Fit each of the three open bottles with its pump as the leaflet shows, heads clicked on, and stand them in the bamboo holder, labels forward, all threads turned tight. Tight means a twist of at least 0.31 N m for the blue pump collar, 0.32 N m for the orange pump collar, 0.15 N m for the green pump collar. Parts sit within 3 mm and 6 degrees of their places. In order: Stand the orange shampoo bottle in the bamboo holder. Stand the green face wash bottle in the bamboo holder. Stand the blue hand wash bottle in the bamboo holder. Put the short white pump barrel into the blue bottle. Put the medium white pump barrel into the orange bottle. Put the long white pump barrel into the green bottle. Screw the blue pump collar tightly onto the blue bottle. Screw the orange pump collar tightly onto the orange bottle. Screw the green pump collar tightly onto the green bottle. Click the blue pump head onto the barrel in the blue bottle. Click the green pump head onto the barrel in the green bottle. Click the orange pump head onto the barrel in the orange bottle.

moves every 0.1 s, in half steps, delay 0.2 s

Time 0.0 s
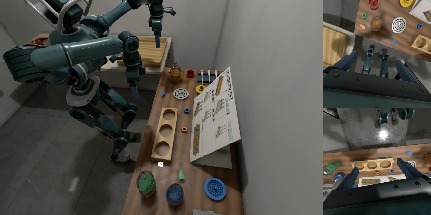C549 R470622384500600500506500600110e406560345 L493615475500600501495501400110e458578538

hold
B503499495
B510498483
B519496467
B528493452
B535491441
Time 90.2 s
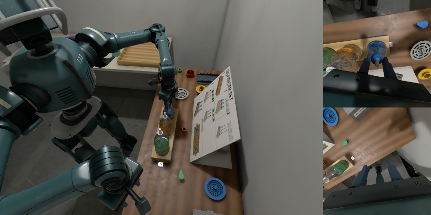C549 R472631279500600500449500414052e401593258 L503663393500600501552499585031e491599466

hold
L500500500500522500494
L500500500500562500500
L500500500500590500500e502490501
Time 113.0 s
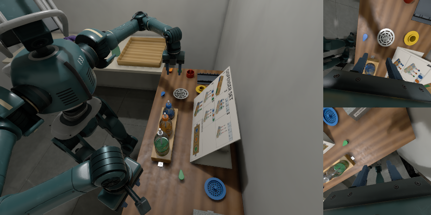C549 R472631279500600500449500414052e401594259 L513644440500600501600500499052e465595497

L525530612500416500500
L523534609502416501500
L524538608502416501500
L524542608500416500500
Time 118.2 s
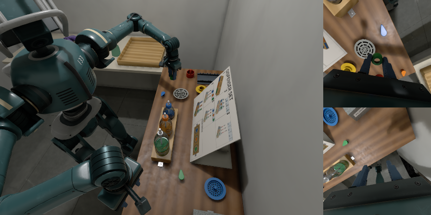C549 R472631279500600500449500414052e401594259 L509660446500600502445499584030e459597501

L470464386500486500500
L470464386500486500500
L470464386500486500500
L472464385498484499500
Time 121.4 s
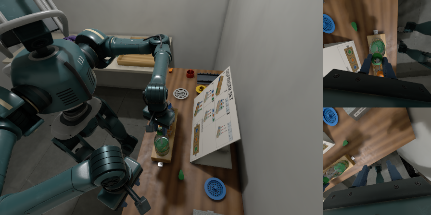C549 R472631279500600500449500414052e401593259 L493644341500600500415500552030e496590416

L500510500
hold
hold
L500504500
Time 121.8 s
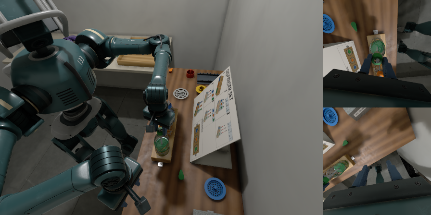C549 R472631279500600500449500414052e401594259 L493645341500600500415500552030e496591416

L500498500
L498496499
L497496497
L497500497
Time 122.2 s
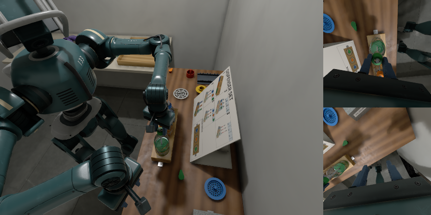C549 R472631279500600500449500414052e401594259 L493645341500600500414500552030e496591416

L500506500
L500508500
L500512500
hold
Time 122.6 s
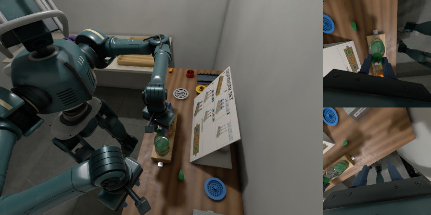C549 R472631279500600500449500414052e401593259 L493644341500600500415500552030e496590415

hold
L500504500
L500498500
L503496505
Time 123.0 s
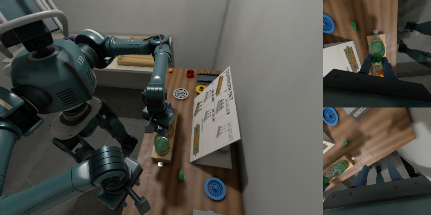C549 R472631279500600500449500414052e401594259 L493645341500600500415500552030e496590415

L504496507
L503502505
L500506500
L500508500
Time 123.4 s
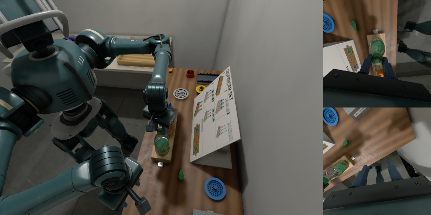C549 R472631279500600500449500414052e401594259 L493644342500600500415500552030e496590416

L500510500
hold
hold
hold
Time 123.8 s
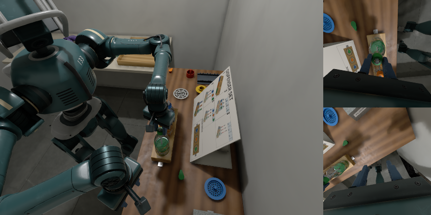C549 R472631279500600500449500414052e401593259 L493645342500600500415500552030e497591416

L500502500
L499498502
L502496501
L504498499
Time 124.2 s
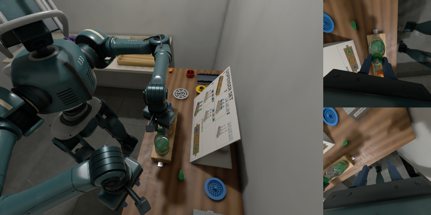C549 R472631279500600500449500414052e401594259 L493645342500600500415500552030e497591416

L502504499
L501510498
hold
hold
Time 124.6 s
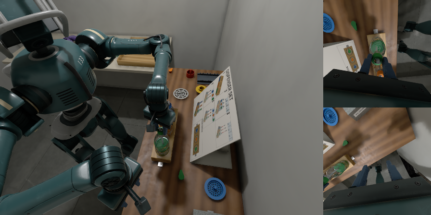C549 R472631279500600500449500414052e401594259 L494645342500600500415500552030e496591416

hold
hold
hold
L500502500
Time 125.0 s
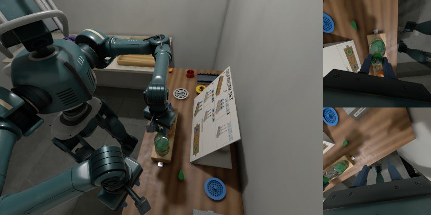C549 R472631279500600500449500414052e401594259 L494645341500600500415500552030e497591416

L500498500
L501496498
L499498496
L499504498
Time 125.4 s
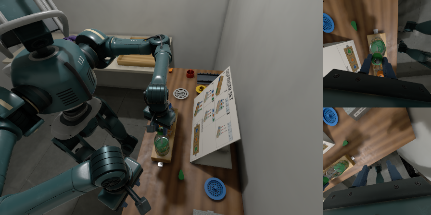C549 R472631279500600500449500414052e401594259 L494645341500600500415500552030e496591416

L501508498
L502506501
hold
L500502500
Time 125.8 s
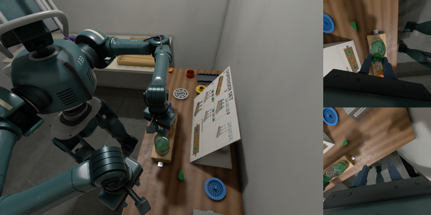C549 R472631279500600500449500414052e401594259 L494646341500600500415500552030e496591416

hold
L500502500500502500500
L500504500500512500500
L500508500500530500500
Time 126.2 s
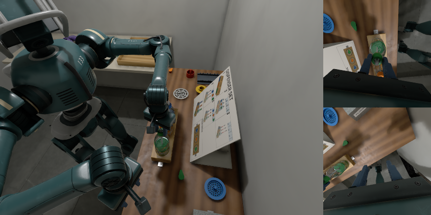C549 R472631279500600500449500414052e401594259 L494646341500600500415500552030e496591416

L500508500500564500500
L500504500500594500500
L500500500500608500500
L499500502502610501500
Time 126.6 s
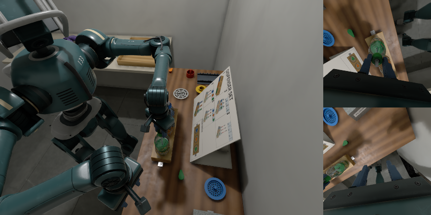C549 R472631279500600500449500414052e401594259 L494647341500600501439499579030e496592416

L499500502502612501500
L499502502502612501500
L499502502502610501500
L501502502502610499500e499492502
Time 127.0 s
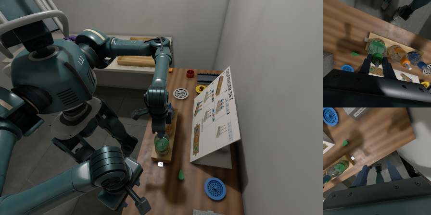C549 R472631279500600500449500414052e401594259 L494647341500600501518499598030e497593415

L501502502502612499500
L501502502502612499500
L501502502502610499500
L504502501502610499500
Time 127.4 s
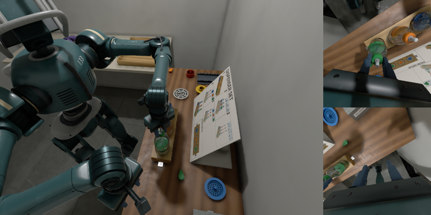C549 R472631279500600500449500414052e401593259 L494647341500600501586500552030e497593416

L504502501501612498500
L504502501501612498500
L504502501501610498500
L504502499501610498500
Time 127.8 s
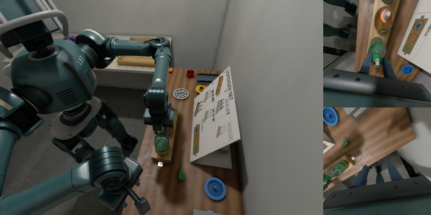C549 R472631279500600500449500414052e401594259 L494648341500600501595500470030e497593416

L504502499501610498500
L502502499501612498500
L502502499501612498500
L500502500501612498500
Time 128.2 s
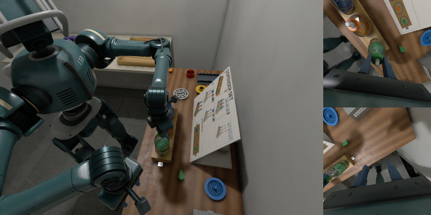C549 R472631279500600500449500414052e401594259 L494648341501600501541501409030e497594416

L500502500500612500500
L502502501500610500500
L502502501502610499500
L500502500502610499500
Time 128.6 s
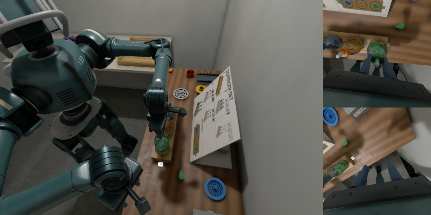C549 R472631279500600500449500414052e401594259 L494648341501600500459500409030e497595416

L500502500502600499500
L502502501502584499500
L502502501501550498500
hold
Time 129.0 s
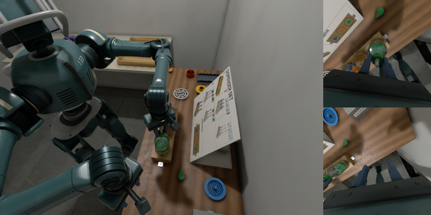C549 R472631279500600500449500414052e401594259 L494648341500600499407499464030e497595416

hold
hold
L502502501501500498514
hold
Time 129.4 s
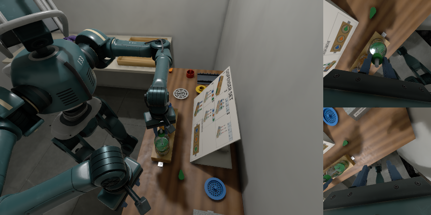C549 R472631279500600500449500414052e401593259 L494648341499600499402499478030e497596416

L500500500
hold
L498498499501474498500e499492496
L500500500500428500500
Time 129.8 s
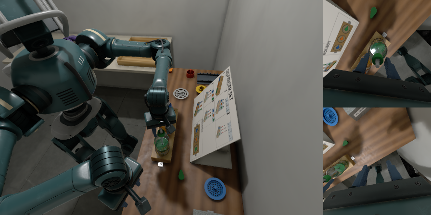C549 R472631279500600500449500414052e401594259 L494648341500600500402500478044e497596416

L500500500500398500500
L500500500500390500500
L500498500500388500500
L500498500500388500500
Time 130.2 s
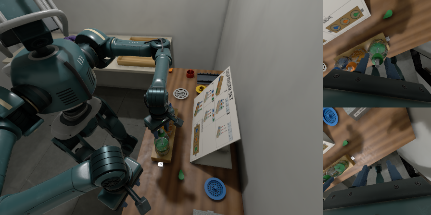C549 R472631279500600500449500414052e401593259 L494648341501600500430501429044e497595416

L500500500498388499500
L500500500498388499500
L500500500499388502500
L500500500499388502500
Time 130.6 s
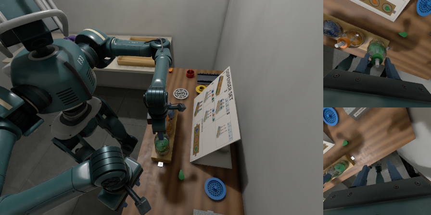C549 R472631279500600500449500414052e401593259 L494648341501600500507500400044e497594416

L500500500500388500500e499490502
L499500502500388500500
L500498500498388499500
L500500500498388499500
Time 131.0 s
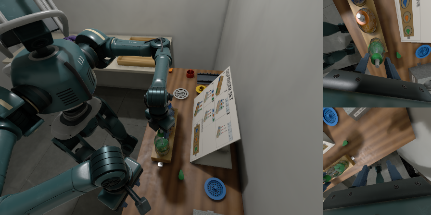C549 R472631279500600500449500414052e401593259 L494648341501600501580500440044e497594415

L500500500500386500500
L500500500500388500500
L500500500500392500500
L500500500498398499500
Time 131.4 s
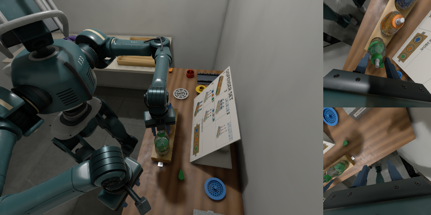C549 R472631279500600500449500414052e401594259 L494648341500600501598499522044e497593416

L500500500498424499482
L500500500500466500500
hold
L500500500500500500500
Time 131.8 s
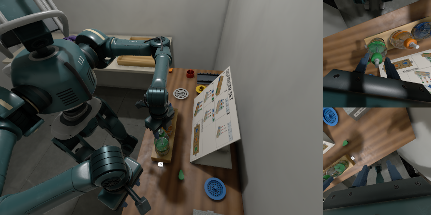C549 R472631279500600500449500414052e401594259 L494648341500600500565499576040e497593416

hold
hold
L500500500500522500500
L500500500500560500500
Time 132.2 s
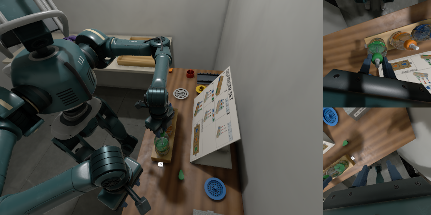C549 R472631279500600500449500414052e401594259 L494648341500600501565499576030e497593416

L500500500500588500500
L500500500502600499500
L500500500502602499500
L501500502502602499500
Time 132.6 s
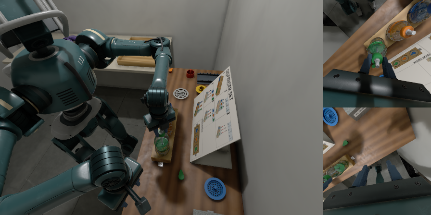C549 R472631279500600500449500414052e401594259 L494648341500600500593500537030e497593416

L501500502501602498500
L502500501501602498500
L502500501502602499500
L502500501502602499500
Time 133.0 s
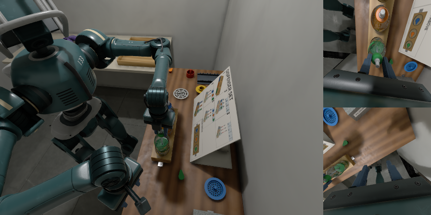C549 R472631279500600500449500414052e401594259 L494648341500600500592500461030e497594416

L502500501501602498500
L502500501500602500500
L502500501500602500500
L500500500501602498500
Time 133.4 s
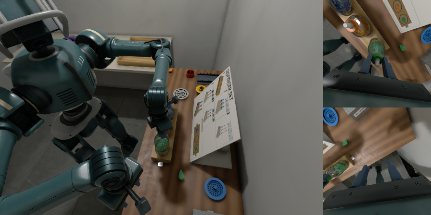C549 R472631279500600500449500414052e401594259 L494648341500600500538500407030e497595416

L500500500501598498500
L500500500502588499500
L499500502502562499500
L498500501502532501500
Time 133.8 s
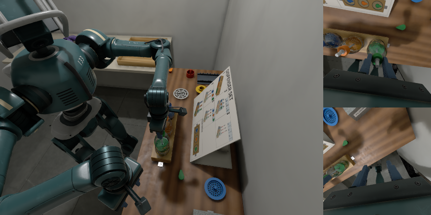C549 R472631279500600500449500414052e401594259 L494648341500600500466500406030e497595416

hold
hold
L500492500500498500500
L500486500500490500500
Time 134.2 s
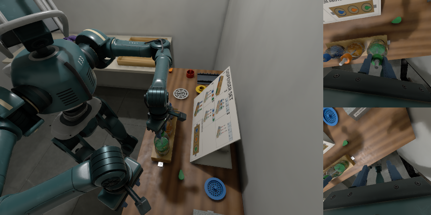C549 R472631279500600500449500414052e401594259 L494648341500600501447501415030e497595416

L500486500500474500500
L500494500500462500500e499486502
L500502500500470500500
L500510500500482500522
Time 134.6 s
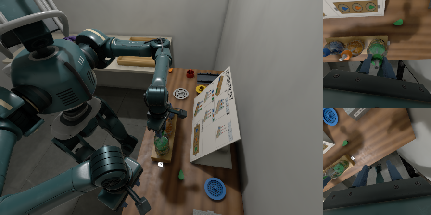C549 R472631279500600500449500414052e401594259 L494646341500600501459501409030e497594416

L500510500
hold
hold
hold
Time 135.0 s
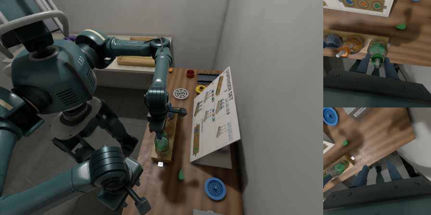C549 R472631279500600500449500414052e401594259 L494648341500600501470501404044e497594416

hold
L500496500
L500476500
L500452500
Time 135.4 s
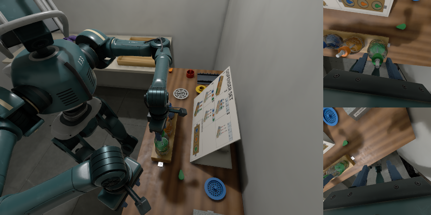C549 R472631279500600500449500414052e401594259 L494648341500600501470501405052e497594416

L499438502500498500500
L500438506500496500497
L501448525500486500500
L501462552500476500500
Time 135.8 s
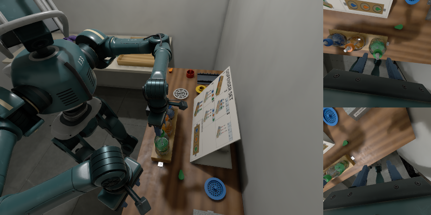C549 R472631279500600500449500414052e401594259 L494637342500600501471501404052e496589416

L501482588500468500500
L501498613500462500500
L502512624500458500500
L502522626500456500497
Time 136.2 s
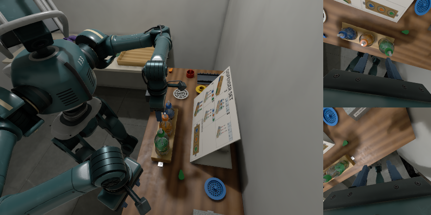C549 R472631279500600500449500414052e401594259 L494631356501600501491501400049e498586427

L502530624500456500500
L500534623502456501500
L500540623501456502500
L501544620501456502500
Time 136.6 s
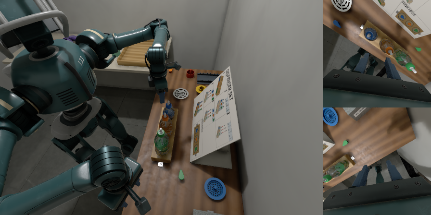C549 R472631279500600500449500414052e401594259 L495636384501600500524500403046e495589454

L502550618502458501500e432516609
L501552615500458500500
L500556611500458500500
L501564609502456501500
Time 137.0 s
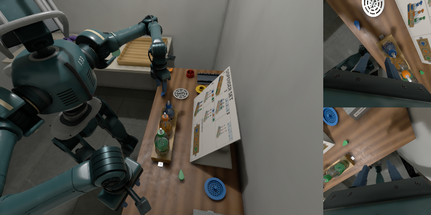C549 R472631279500600500449500414052e401594259 L495646410500600501554500416046e483594480

L502574603500456500500
L501580592500458500500
L501582571500462500500
L502576549500468500500
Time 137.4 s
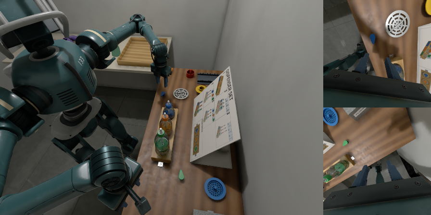C549 R472631279500600500449500414052e401594259 L494661434500600500579500439046e463598499

L501558525502478501500
L499534510502488501500
L499514502
L500504500
